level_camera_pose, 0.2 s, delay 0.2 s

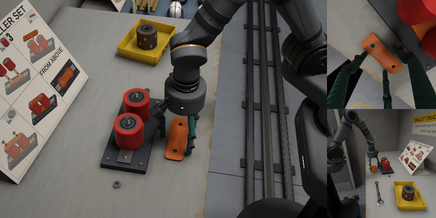R 58 743 590, 0 100 0, -98 0 19, 91. Base. Camera 757, 1 73 68, 100 -1 0
R515686398500600500402500519091 B500500500

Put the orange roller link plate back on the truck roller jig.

R515686398500600500402500518062
